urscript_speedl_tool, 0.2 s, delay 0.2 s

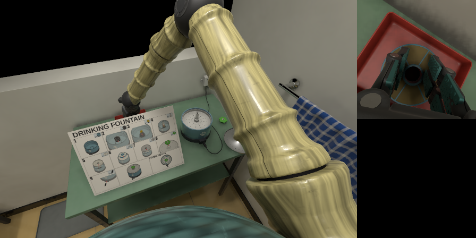R -281 684 665, -27 89 36, 80 0 60, 37. Base. Head -13 46. Camera 1537, 0 72 69, 100 0 0

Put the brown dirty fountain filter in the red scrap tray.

speedl(in_tool([-0.001, 0.000, 0.004, 0.00, 0.00, 0.00]), a=5)
rq_move(255)
set_base([0.000, 0.000, 0.00])
set_head([0.00, 0.00])
